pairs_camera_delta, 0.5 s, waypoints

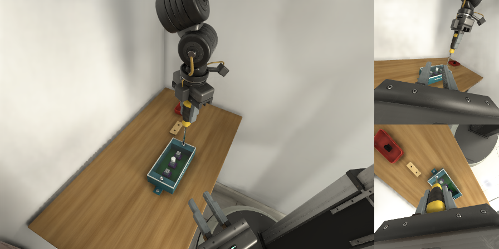R 4 -30 569, -10 67 73, 63 61 -48, 29. L 29 172 434, -48 -68 56, 87 -30 39, 28. Camera 1326, 10 -67 -73

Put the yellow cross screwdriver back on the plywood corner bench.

R: position x=-1 y=+2 z=-27 rotation rx=+0.8 ry=-7.7 rz=-8.3 grip=-29 | L: position x=-7 y=-10 z=+9 rotation rx=+0.0 ry=-0.3 rz=-0.4
